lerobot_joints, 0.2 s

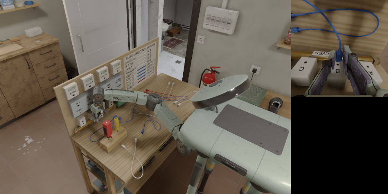R joints 24 97 -79 71 85 -93 41, 881 129 904, 22 3 -97, -10 99 0, 16. Torso joints 588. Base. Camera -45 738 1919, 49 -62 -62, -78 -63 1
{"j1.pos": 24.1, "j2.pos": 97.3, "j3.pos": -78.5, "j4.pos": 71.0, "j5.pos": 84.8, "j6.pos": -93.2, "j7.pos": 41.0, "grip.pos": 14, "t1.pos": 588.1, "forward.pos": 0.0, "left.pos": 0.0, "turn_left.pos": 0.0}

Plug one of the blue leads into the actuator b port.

{"j1.pos": 24.1, "j2.pos": 97.3, "j3.pos": -78.5, "j4.pos": 70.9, "j5.pos": 84.5, "j6.pos": -93.0, "j7.pos": 40.2, "grip.pos": 0, "t1.pos": 588.1, "forward.pos": 0.0, "left.pos": 0.0, "turn_left.pos": 0.0}
